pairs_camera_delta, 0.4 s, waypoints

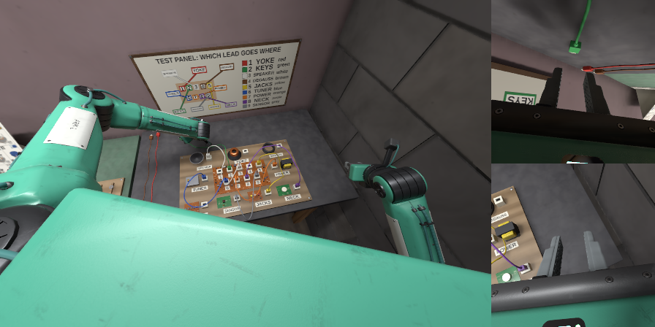R 386 7 584, 14 -21 97, 99 3 -14, 30. L -332 -155 887, -65 -5 75, -57 69 -45, 30. Base. Camera 738, 0 -53 -85

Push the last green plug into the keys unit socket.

R: position x=+0 y=+0 z=+0 | L: position x=-36 y=+8 z=+60 rotation rx=+0.1 ry=+0.7 rz=+1.1
